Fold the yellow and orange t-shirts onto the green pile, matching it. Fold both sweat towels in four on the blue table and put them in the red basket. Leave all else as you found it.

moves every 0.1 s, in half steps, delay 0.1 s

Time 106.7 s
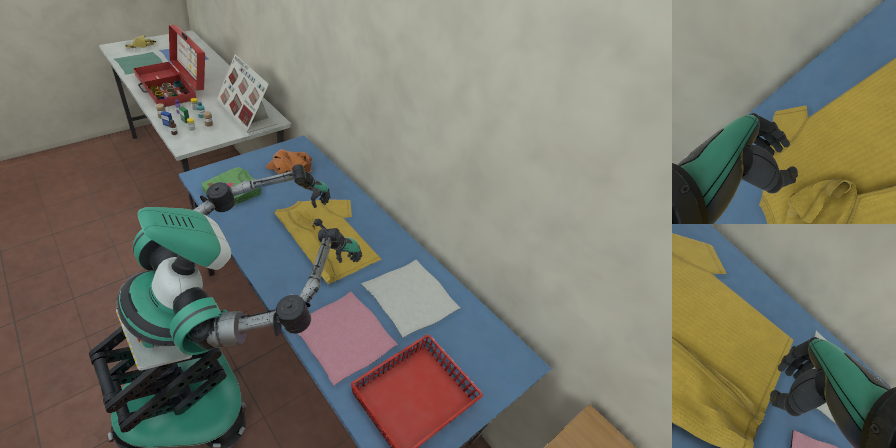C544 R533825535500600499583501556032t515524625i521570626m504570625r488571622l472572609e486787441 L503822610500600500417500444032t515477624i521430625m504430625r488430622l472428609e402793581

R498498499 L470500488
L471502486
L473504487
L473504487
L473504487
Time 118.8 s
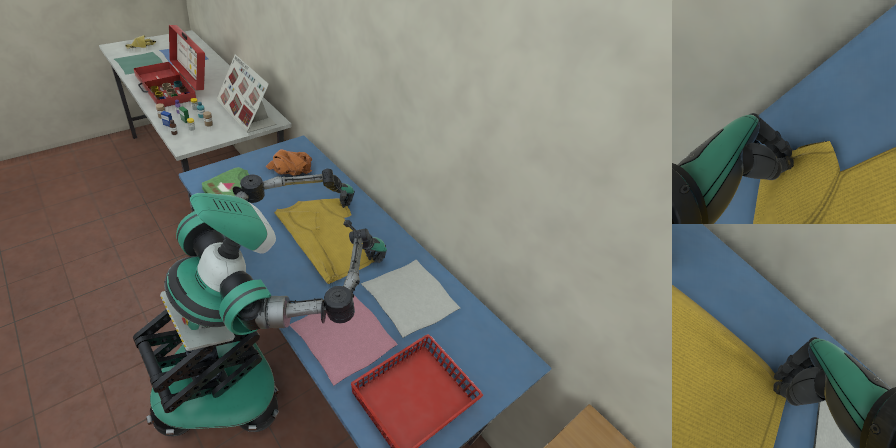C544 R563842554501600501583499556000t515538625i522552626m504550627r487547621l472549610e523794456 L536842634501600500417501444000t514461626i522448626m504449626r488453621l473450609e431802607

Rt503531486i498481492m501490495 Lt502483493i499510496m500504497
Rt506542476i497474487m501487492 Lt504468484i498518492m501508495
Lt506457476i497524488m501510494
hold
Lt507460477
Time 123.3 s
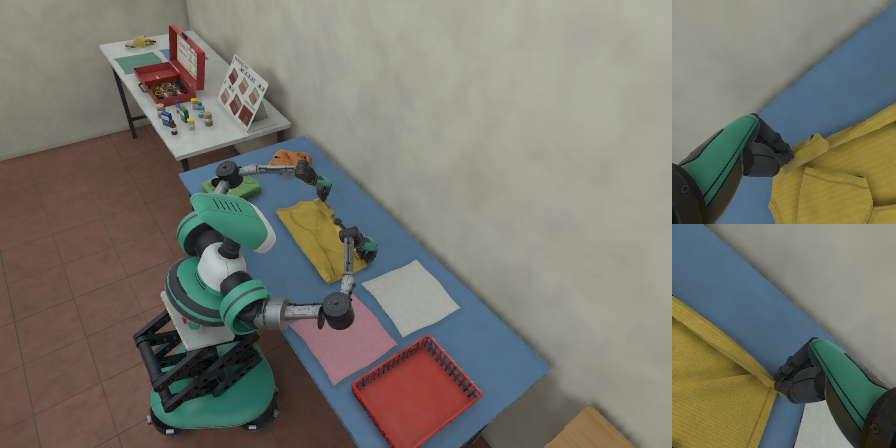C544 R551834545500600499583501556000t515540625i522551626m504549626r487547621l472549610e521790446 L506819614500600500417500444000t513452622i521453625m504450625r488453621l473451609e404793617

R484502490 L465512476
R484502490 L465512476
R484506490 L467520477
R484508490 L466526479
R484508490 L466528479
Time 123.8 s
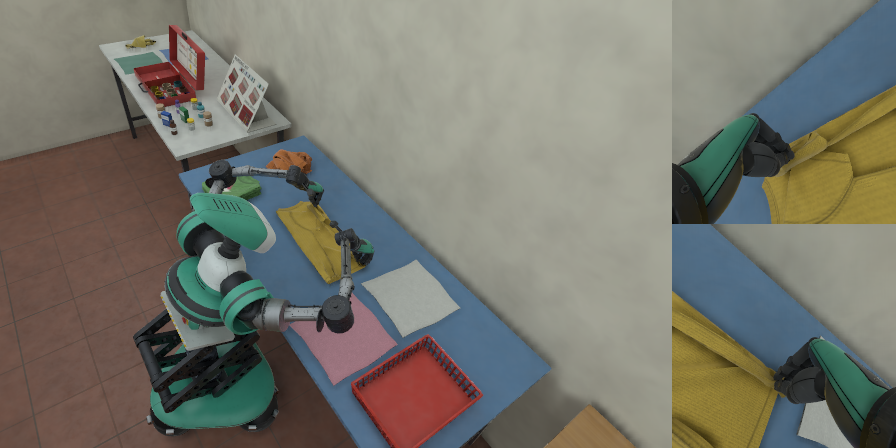C544 R547835543500600499583501556000t515540625i522551626m504549626r487547621l472549610e521790443 L497824608500600500417500444000t513452622i521453625m504450625r488453621l473451609e396795619

R484508490 L468528479
R486510490 L472530480
R488510491 L475532483
R490510491 L479530486
R489510493 L482528489
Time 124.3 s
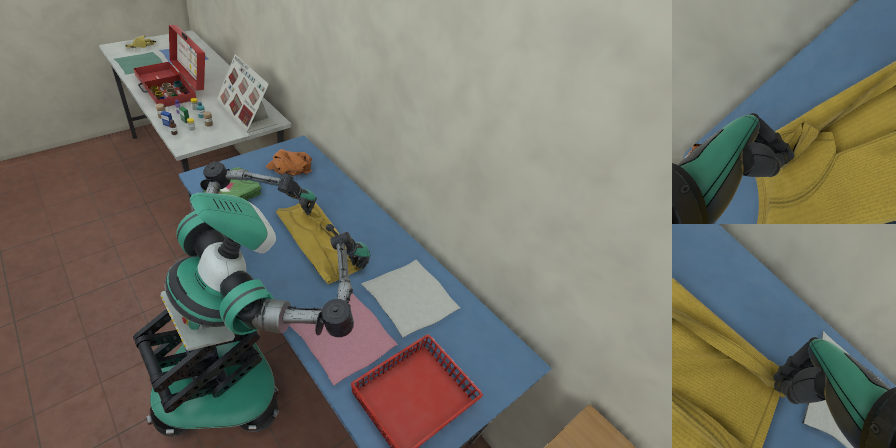C544 R544837540500600499583501556000t515540625i522551626m504549626r487547621l472549610e521792441 L490831603500600500417499444000t513452622i521453625m504450625r488453621l473451609e390798620

R489510493 L485528488
R493510494 L486528490
R495506497 L491518494e492498500
hold
L498498499
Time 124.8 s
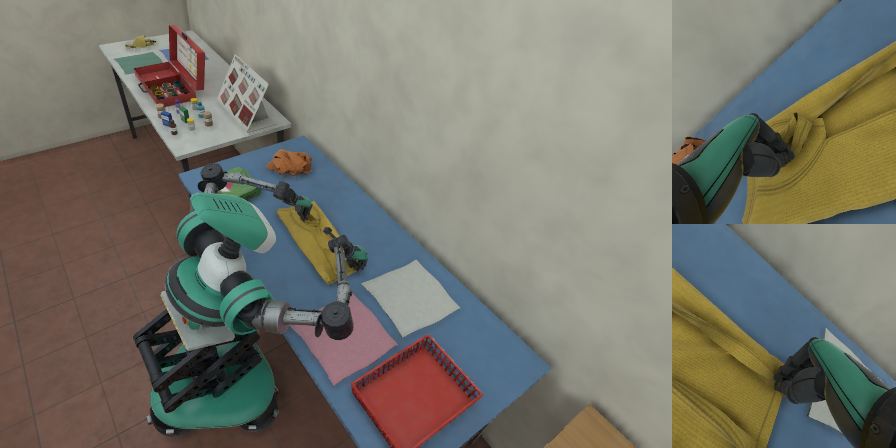C544 R542840539500600499583501556000t515540625i522551626m504549626r487547621l472549610e521792440 L487838601499600500417499444000t513452622i521453625m504450625r488453621l473451609e387799620

hold
hold
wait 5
L495500497
L489502493
L488502491
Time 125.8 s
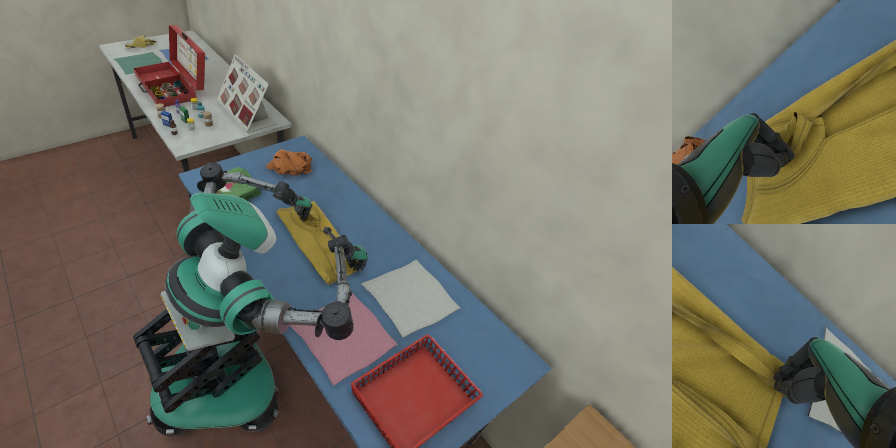C544 R542840539500600499583501556000t515540625i522551626m504549626r487547621l472549610e521792440 L486838600499600500417499444000t513452622i521453625m504450625r488453621l473451609e387799620

L488500491
hold
L497500497
hold
hold
R495500497 L493500496
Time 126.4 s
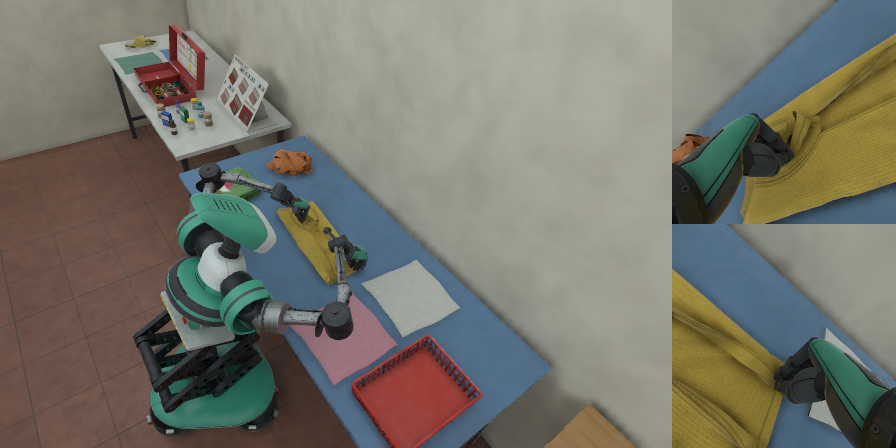C544 R542840539500600499583501556000t515540625i522551626m504549626r487547621l472549610e521792440 L484838599499600500417499444000t513452622i521453625m504450625r488453621l473451609e386800620

R489500493t504532483i497482491m501493495r500504501l500504500e497492489 L484498490t506476486i498513493m501506496r499496501l499496501
R486498490t501509495i499500498m500508499r500512501l499514501 L479498486502500501500t504499497i500496499m500493499r499488501l498486501
R484498490t500488500i499515501m500517500r499524502l499521501 L479496484t502520502i500485501m500485501r499476502l499480501
R484498490t500482501i499518500m500514500r500517500l500515500 L481494485t502526503i501479502m500482502r500483500l500485500
R483498487t500480501i499517499m500514500r500510499l501505499 L483492485t502523503i500484501m501487501r501490499l501493499
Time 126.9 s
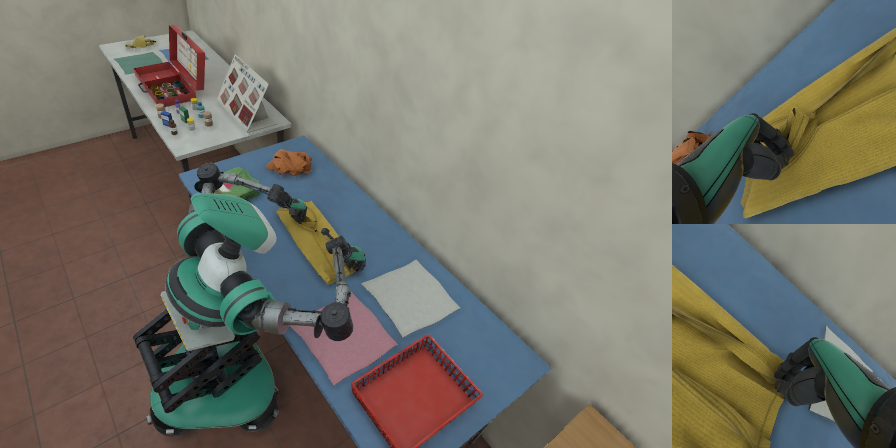C544 R539840537500600499583501556009t515536624i521560626m504561626r487565623l471566611e520792438 L480838596499600500417500444005t514461623i522443625m504439625r486435623l471435610e383800620

R483496487t500491500i499507499m500507500l501505499 L490486489t500510501i499492500l501495499
R484494490t500498500i500501500l501504499 L500480494
R486490492t500501500 L507472496i499499500r500499500
R487486493 L511468497
R489480493 L514468495
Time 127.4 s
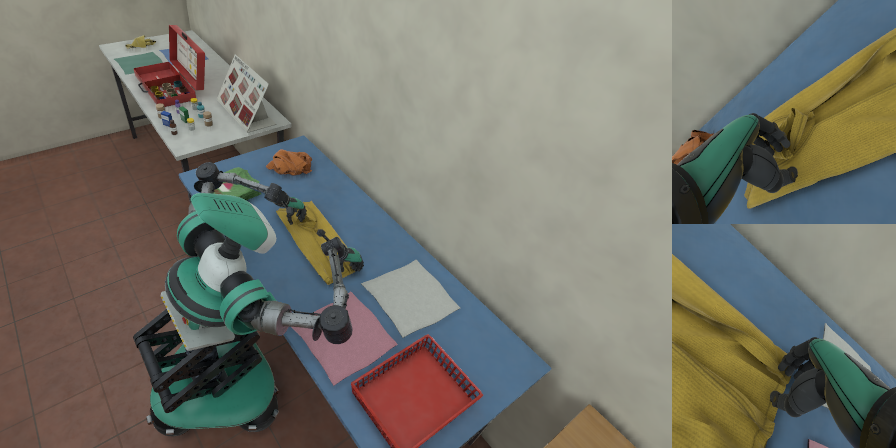C544 R535838535500600499583501556032t515523624i521570626m504570626r487570622l472572609e519791435 L480833594499600500417500444032t515477625i521431626m505430625r487430622l472428609e385798620

R491476494 L514470495
R495474497 L515474498e517484498
R499476498 L516478502e515486498
R500478500 L519482505e517490498
R500478500 L521484508e517490498
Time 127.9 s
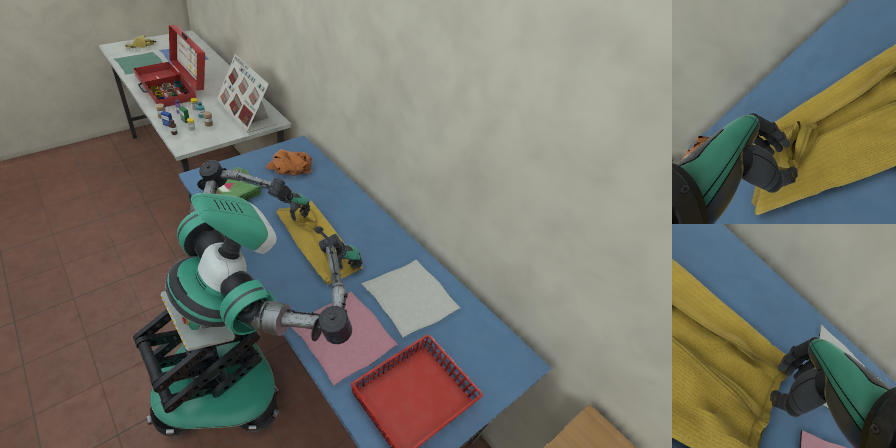C544 R534833534500600499583501556032t515523624i521570626m504570626r487570622l472572609e518789435 L484826594499600500417499444032t515477625i521431626m505430625r487430622l472428609e389795619

R498480499 L523488508
R500480500 L524488511
R500478500 L524488512
R498480499 L522490512
R500482500 L522492512
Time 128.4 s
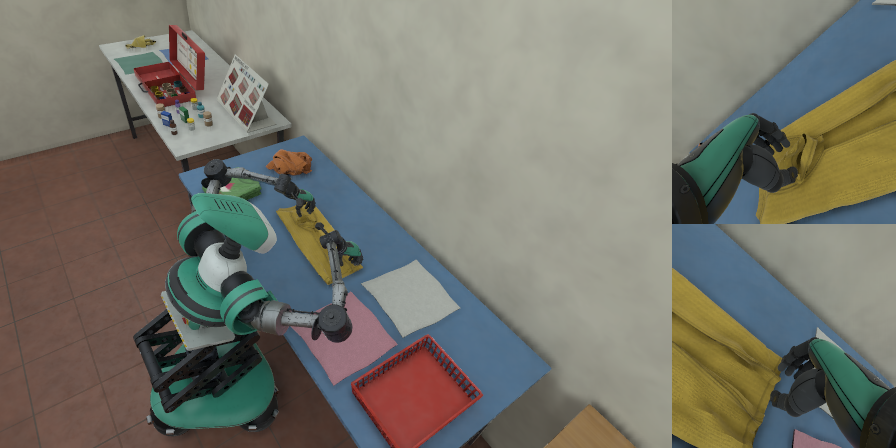C544 R534827534499600499583501556032t515523624i521570626m504570626r487570622l472572609e518788435 L490823597499600500417499444032t515477625i521431626m505430625r487429622l472428609e394794619

R500484500 L522494512
R500490500 L514498508
hold
hold
hold
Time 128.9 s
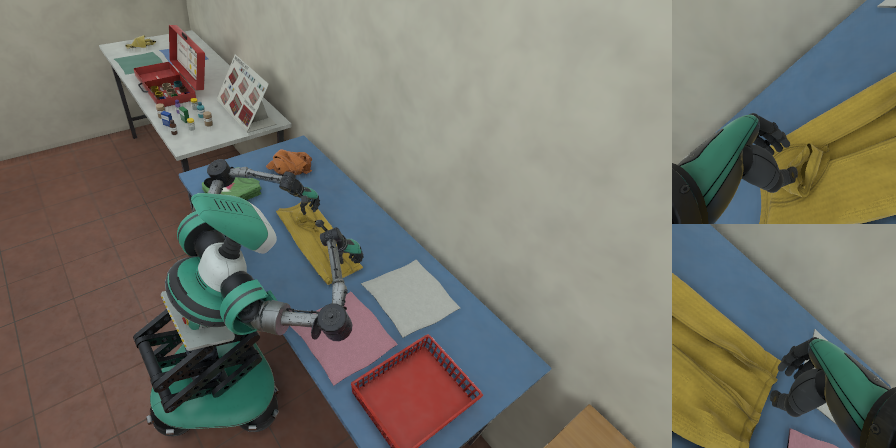C544 R534825534499600499583501556032t515523624i521570626m504570626r487570622l472572609e518788435 L493823599499600500417499444032t515477625i521431626m505430625r487429622l472428609e396793619

L512502501498500501500
L526506503495500505500
L530508504494500509500
L528510503494500509500
L526510503496500509500
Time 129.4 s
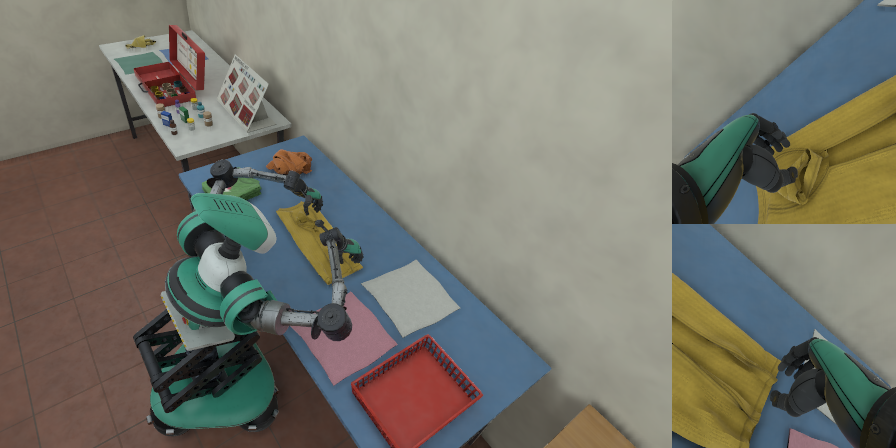C544 R534825534499600499583501556032t515523624i521570626m504570626r487570622l472572609e518788435 L498824599494600496418493444032t515477625i521431626m505430625r487429622l472428609e402793618

L524512502496500509500
L520516501494500509500
L516518502494500509500
L510518501494500507500
L507520498497500505500
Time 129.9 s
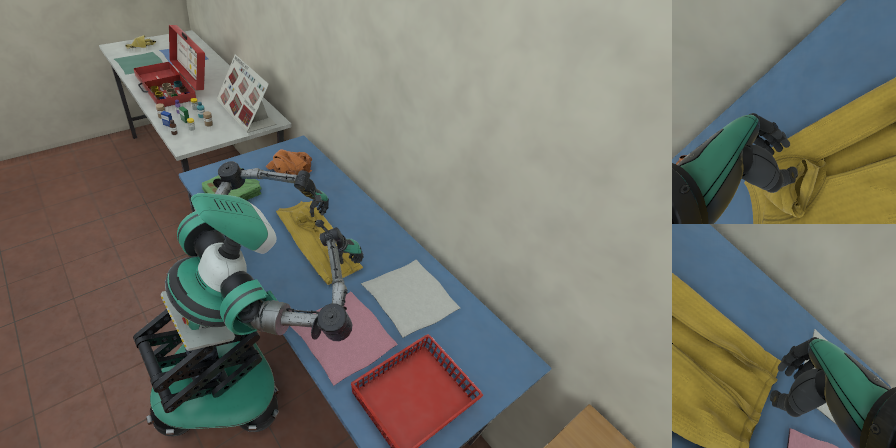C544 R534825534499600499583501556032t515523624i521570626m504570626r487570622l472572609e518788435 L503828600487599492418484444032t515477625i521430626m505430625r487429622l472428609e409794616

L505526497497500505500e507502498
L503532497
L501532498497500503500
L499530498
L495520495
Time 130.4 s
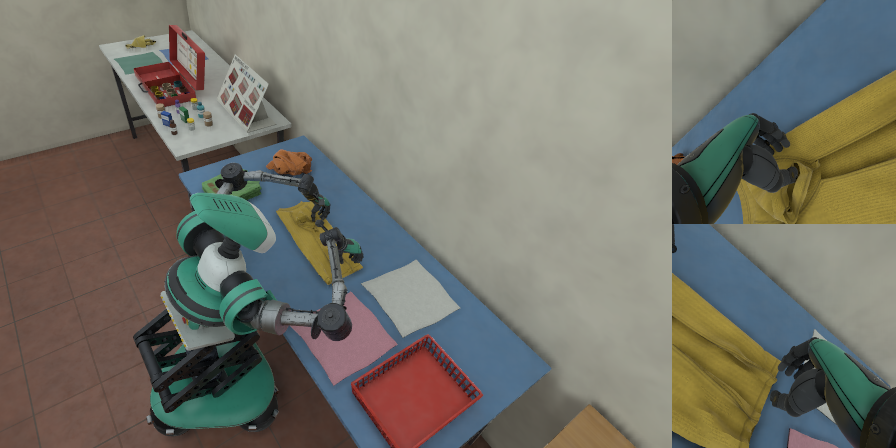C544 R534825534499600499583501556032t515523624i521570626m504570626r487570622l472572609e518787435 L504836599483598489419479445032t515477625i521430626m505430625r487429622l472428609e411796616

L487512488
L475506483
L469504477
L467504475
L469502477499500502500
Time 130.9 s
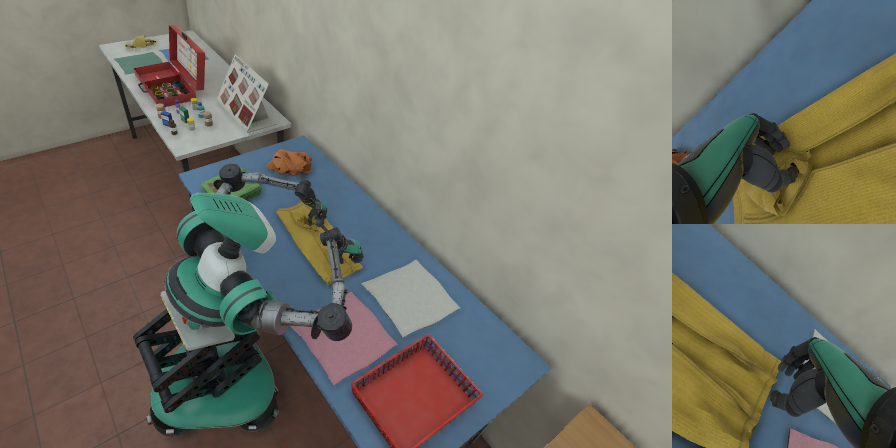C544 R534825534499600499583501556032t515523624i521570626m504570626r487570622l472572609e518787435 L498838594483598489419480445032t515477625i521431626m505430625r487429622l472428609e406797617

L470500480
L470500480e482496504
L470500480e481492503
L470500480
L470500480
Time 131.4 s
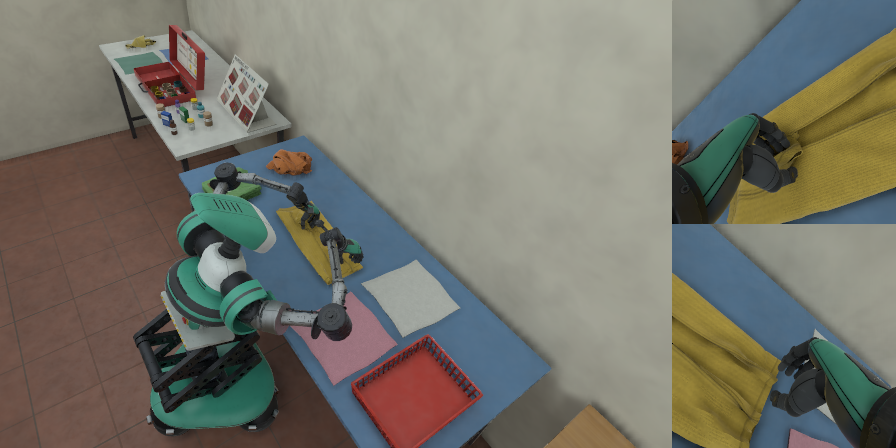C544 R534825534499600499583501556032t515523624i521570626m504570626r487570622l472572609e518787435 L490839589482598489419479445032t515477625i521430626m505430625r487429622l472428609e402797618

L472500480
L472498480
L470496480
L472494480
L477492486
